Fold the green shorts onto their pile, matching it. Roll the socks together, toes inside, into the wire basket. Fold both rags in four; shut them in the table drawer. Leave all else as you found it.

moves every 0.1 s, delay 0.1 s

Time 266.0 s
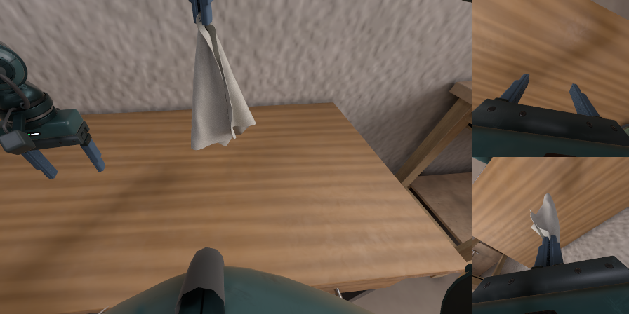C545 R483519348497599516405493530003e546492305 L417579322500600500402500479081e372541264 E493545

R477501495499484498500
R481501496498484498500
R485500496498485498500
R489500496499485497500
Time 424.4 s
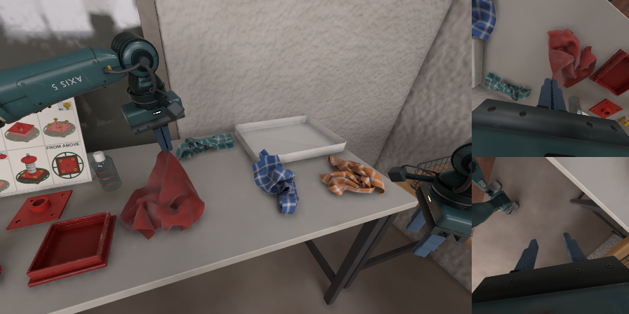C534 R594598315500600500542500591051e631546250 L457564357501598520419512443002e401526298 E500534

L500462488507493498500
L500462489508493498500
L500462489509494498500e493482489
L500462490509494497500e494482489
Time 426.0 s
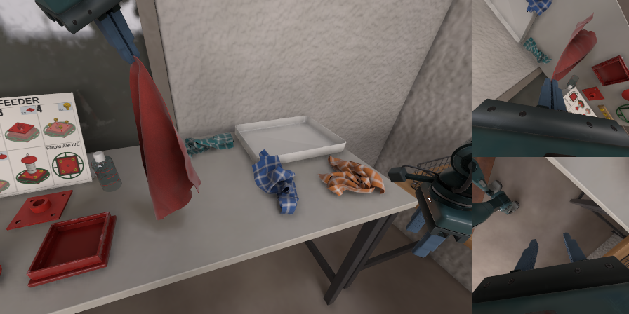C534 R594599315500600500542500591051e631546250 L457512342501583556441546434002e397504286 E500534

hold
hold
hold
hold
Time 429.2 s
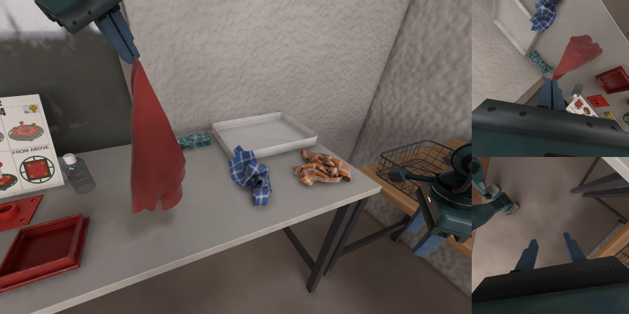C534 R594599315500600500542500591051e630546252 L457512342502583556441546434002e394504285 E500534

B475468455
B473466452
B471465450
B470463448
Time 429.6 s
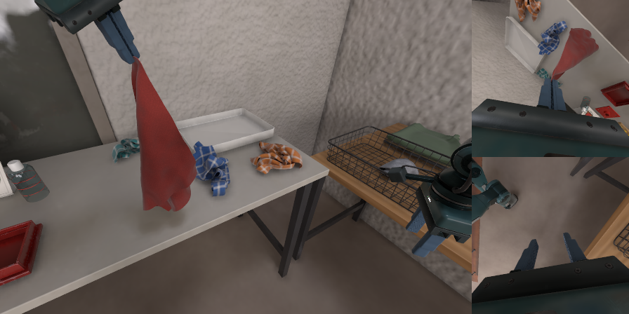C534 R594599315500600500542500591051e629546253 L457512342501583556441545433002e393504285 E500534

B470463446
B470463446
B470463447
B471464449
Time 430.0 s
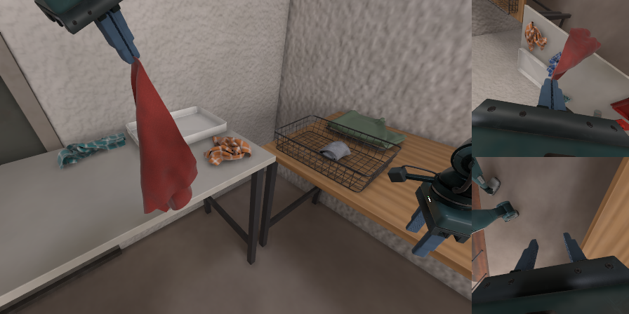C534 R594599315500600500542500591051e629546254 L457512342501583556441545433002e393504285 E500534

B472465451
B474468454
B476470457
B479474462
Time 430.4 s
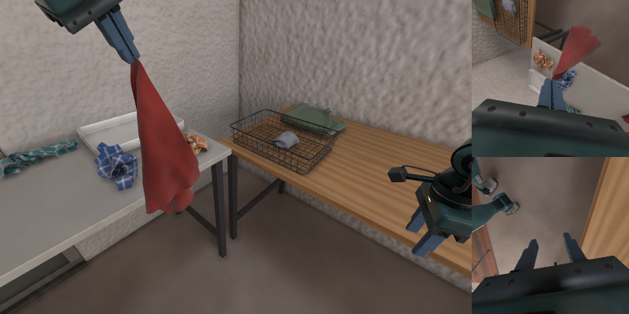C534 R594599315500600500542500591051e629546253 L457512342501583556441546433002e394504285 E500534

B482477468
B485481473
B489485479
B492489485
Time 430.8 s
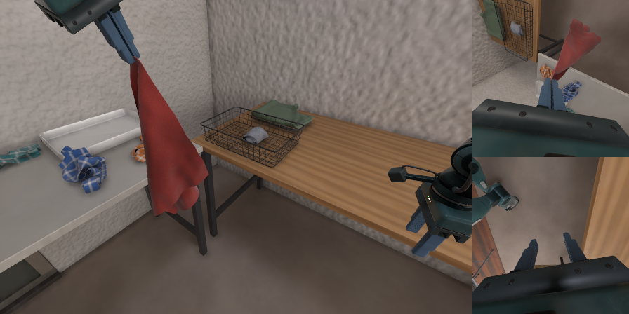C534 R594599315500600500542500591051e630546252 L457511342501583556441546434002e395504286 E500534

B496494492
B500497496
B507497494
B515494488
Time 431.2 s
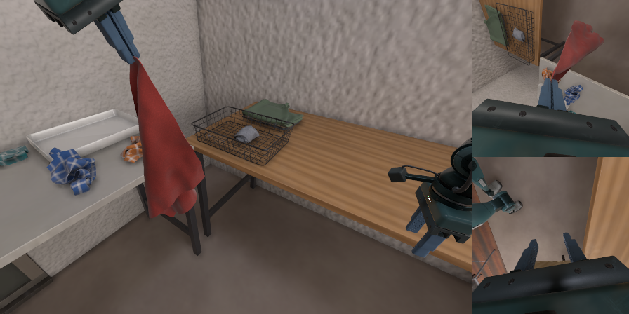C534 R594598315500600500542500591051e631546250 L457511342502583556441546434002e396504286 E500534

B525489480
B533485473
B540482466
B546479460
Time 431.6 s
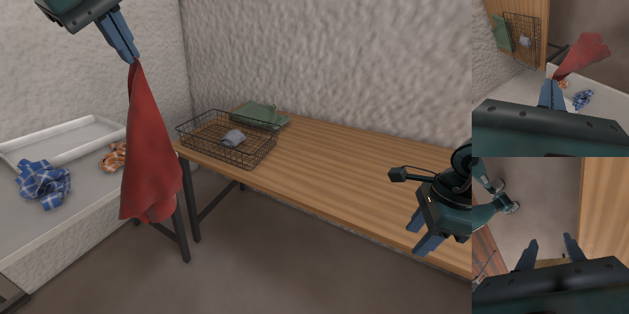C534 R594599315500600500542500591051e630546249 L457512342502583556441546434002e395504282 E500534

B552475456
B557473453
B560471449
B563470446
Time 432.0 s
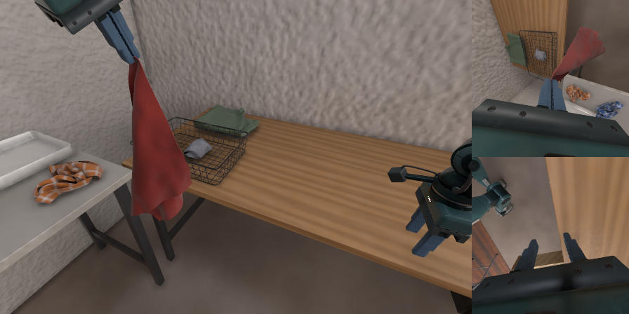C534 R594599315500600500542500591051e629546249 L457512342502583556441546434002e394504281 E500534

B564469445
B565469445
B564469445
B562470447
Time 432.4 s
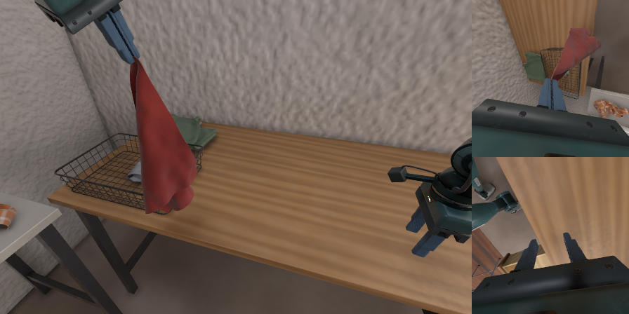C534 R594599315500600500542500591051e629546249 L457512342501583556441546433002e394504280 E500534

B559472450
B555474454
B550477458
B543480464
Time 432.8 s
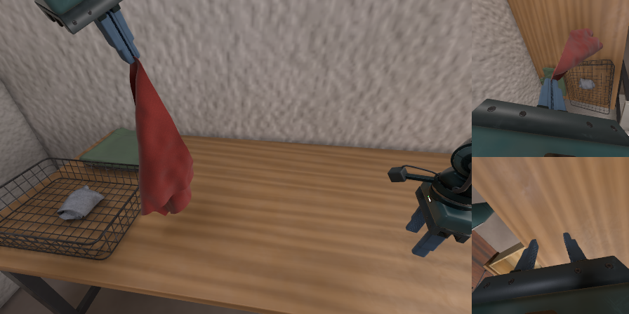C534 R594599315500600500542500591051e630546249 L457512342501583555441545433002e394504281 E500534

B536484469
B529487476
B521491483
B512495490
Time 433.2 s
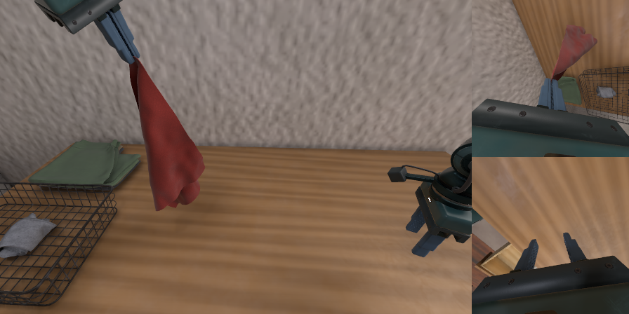C534 R594599315500600500542500591051e630546249 L457512342501583556441545433002e396504284 E500534

hold
hold
hold
hold
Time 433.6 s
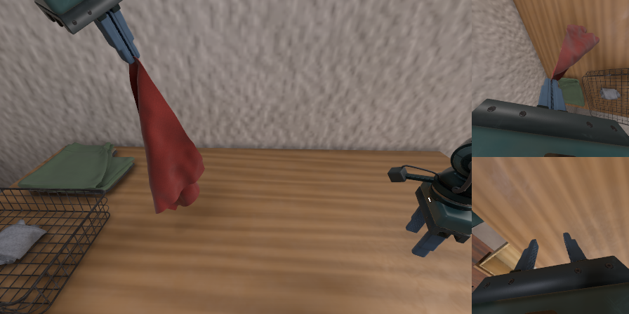C534 R594599315500600500542500591051e631546250 L457512342502583556441546434002e397504286 E500534

hold
hold
hold
hold
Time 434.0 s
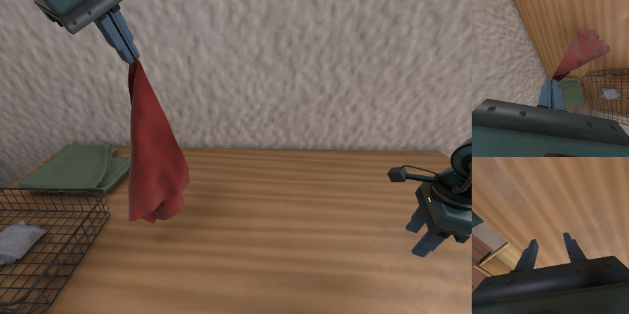C534 R594599315500600500542500591051e631546250 L457512342502583556441546434002e397504286 E500534

hold
hold
hold
hold
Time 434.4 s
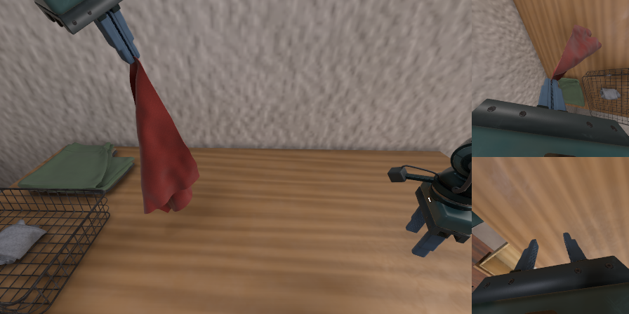C534 R594599315500600500542500591051e631546250 L457512342502583556441546434002e397504286 E500534

hold
hold
hold
hold
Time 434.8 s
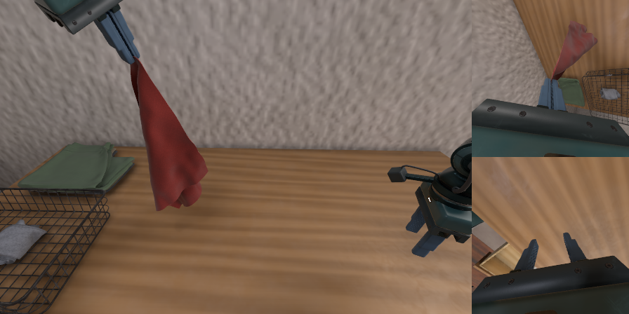C534 R594599315500600500542500591051e631546250 L457512342502583556441546434002e397504286 E500534

hold
hold
hold
hold
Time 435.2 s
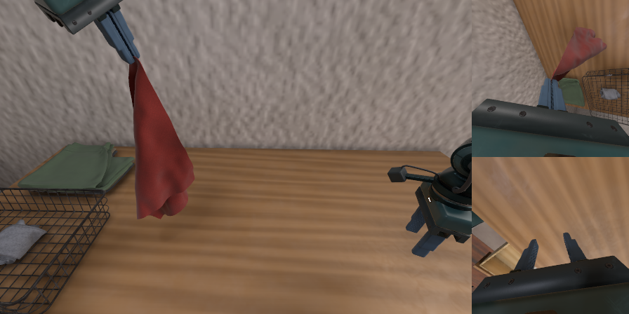C534 R594599315500600500542500591051e631546250 L457512342502583556441546434002e397504286 E500534

hold
hold
hold
hold
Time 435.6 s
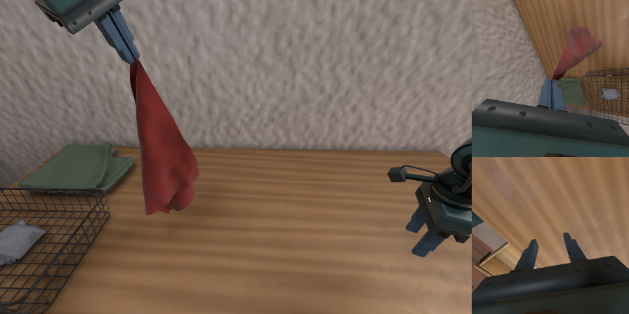C534 R594599315500600500542500591051e631546250 L457512342502583556441546434002e397504286 E500534

hold
hold
hold
hold
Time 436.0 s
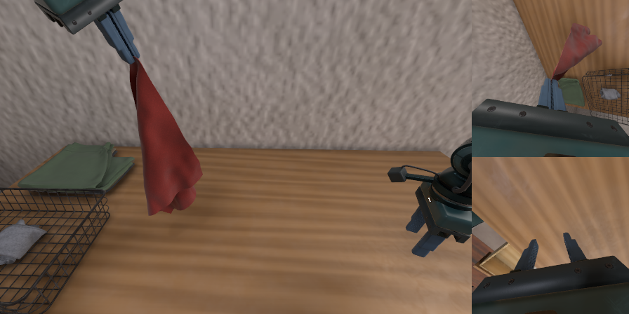C534 R594599315500600500542500591051e631546250 L457512342502583556441546434002e397504286 E500534

hold
hold
hold
hold
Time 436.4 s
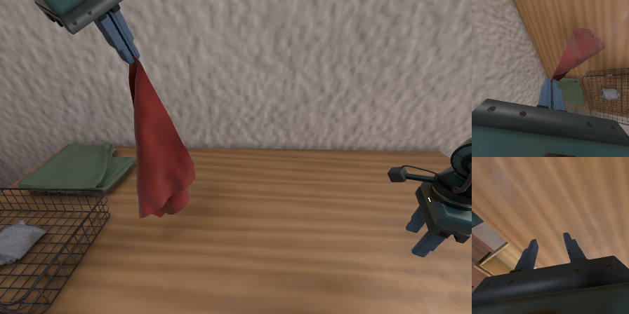C534 R594599315500600500542500591051e631546250 L457512342502583556441546434002e397504286 E500534

hold
hold
hold
hold
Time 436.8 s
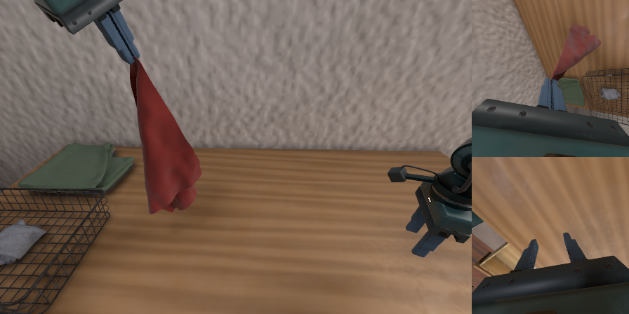C534 R594599315500600500542500591051e631546250 L457512342502583556441546434002e397504286 E500534

hold
hold
hold
hold
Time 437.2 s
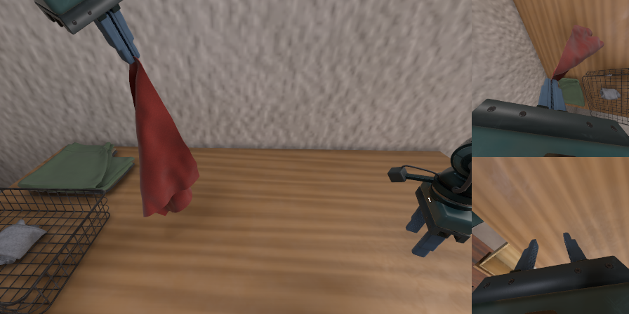C534 R594599315500600500542500591051e631546250 L457512342502583556441546434002e397504286 E500534

hold
hold
hold
hold
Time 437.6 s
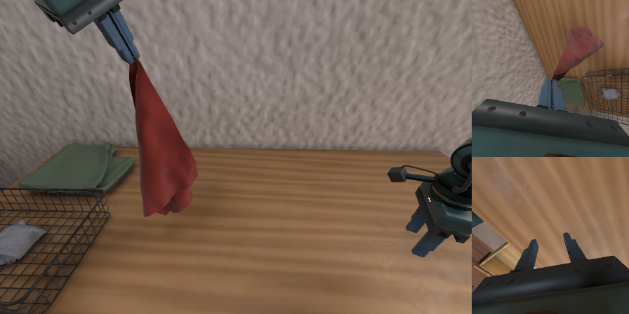C534 R594599315500600500542500591051e631546250 L457512342502583556441546434002e397504286 E500534

hold
hold
hold
hold
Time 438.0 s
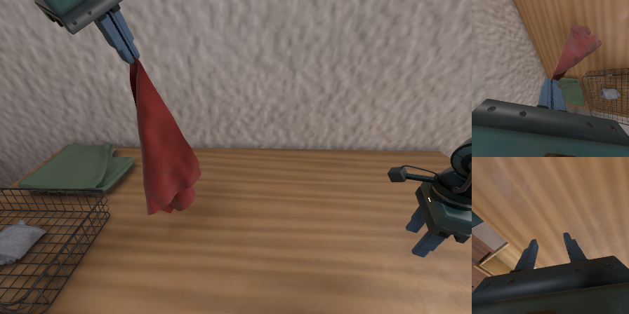C534 R594599315500600500542500591051e631546250 L457512342502583556441546434002e397504286 E500534

hold
hold
hold
hold
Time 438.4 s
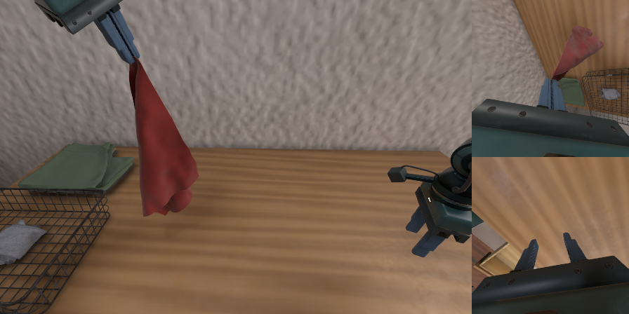C534 R594599315500600500542500591051e631546250 L457512342502583556441546434002e397504286 E500534

hold
hold
hold
hold
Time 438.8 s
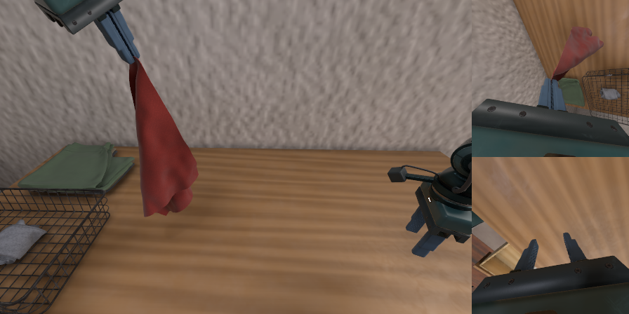C534 R594599315500600500542500591051e631546250 L457512342502583556441546434002e397504286 E500534

hold
hold
hold
hold
R493497505500498503500 L501500498500501500500
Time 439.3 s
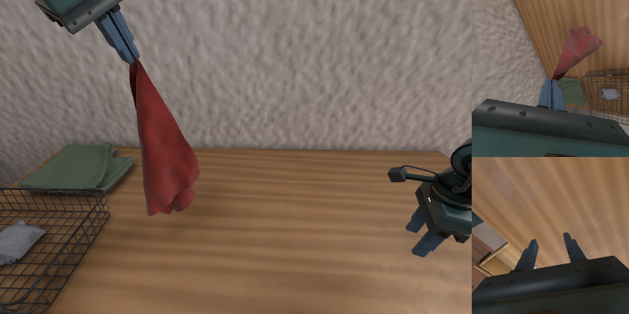C534 R594599315500600500542500591051e631546250 L457512342502583556441546434002e397504286 E500534

R485494511500496506500 L501500497500502500500
R476491517501493509500 L502501495500503500500
R470489521501492512503 L502502494500503500500
R466488522501491513500 L503502492500504500500
